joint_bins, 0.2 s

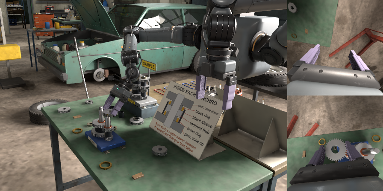R joints 87 57 -105 118 -48 -41 -46, 544 -240 213, 64 4 -77, 6 -100 0, 66. L joints 144 40 -139 95 -78 38 131, 499 343 446, 0 0 -100, 0 100 0, 94. Torso joints 552. Base. Camera 1099 861 732, -53 -78 -34, -83 56 1

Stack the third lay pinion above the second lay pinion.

132 137 130 134 107 120 160 151 128 128 128 128 128 128 128 255 128 128 128 128
